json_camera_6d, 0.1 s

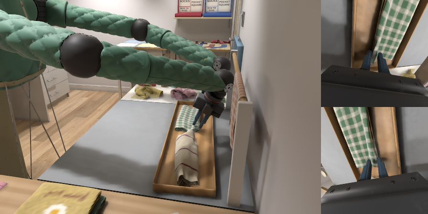R 153 67 1047, -35 77 53, 91 42 -2, 18. L 192 -8 1232, -38 84 38, -91 -42 1, 19. Base. Camera 494, -1 -93 -38
{"right": {"position": [0.153, 0.067, 1.047], "rotation": [0.238, -0.479, 0.845, 0.908, 0.420, -0.018], "gripper": 0.018}, "left": {"position": [0.192, -0.008, 1.232], "rotation": [-0.170, 0.338, -0.926, -0.909, -0.417, 0.014], "gripper": 0.019}, "base": [0.000, 0.000, 0.000]}

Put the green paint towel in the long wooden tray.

{"right": {"position": [0.157, 0.068, 1.047], "rotation": [0.236, -0.480, 0.845, 0.914, 0.406, -0.025], "gripper": 0.020}, "left": {"position": [0.196, -0.008, 1.231], "rotation": [-0.171, 0.337, -0.926, -0.915, -0.404, 0.021], "gripper": 0.021}, "base": [0.000, 0.000, 0.000]}
